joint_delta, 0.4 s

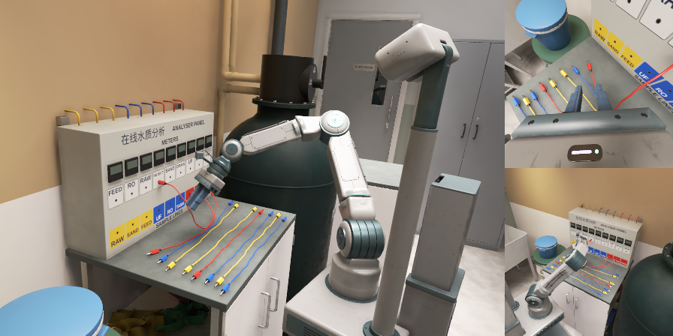R joints 47 41 79 108 -20 35 -38, 564 197 156, 23 59 -77, 94 -35 1, 25. Torso joints 445. Base. Camera -225 942 605, 57 -77 -28, -79 -61 7

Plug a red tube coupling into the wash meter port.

R345591414440449487462500 B500500500
